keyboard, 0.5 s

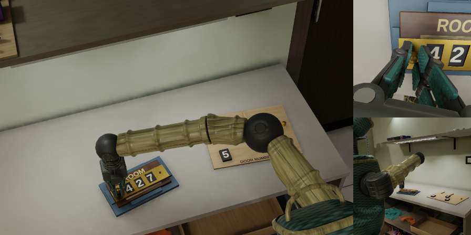R -253 1582 1041, 0 100 0, 97 0 25, 13. Camera 2471, -2 76 65, 100 3 0

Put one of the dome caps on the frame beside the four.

> f7 x12
